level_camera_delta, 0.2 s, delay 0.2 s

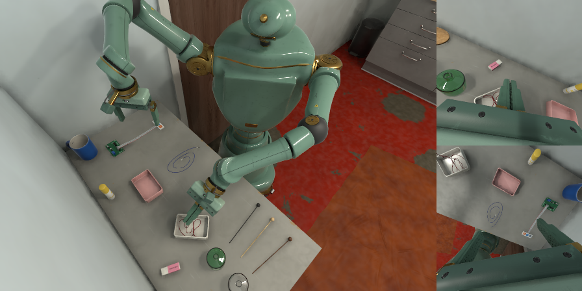R -259 573 507, 0 100 0, -99 0 15, 110. L -95 744 231, -60 58 -55, -75 -16 65, 2. Camera 876, 0 82 57, 100 0 0

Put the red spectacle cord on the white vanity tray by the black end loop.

R500500500 L499562501508500491498
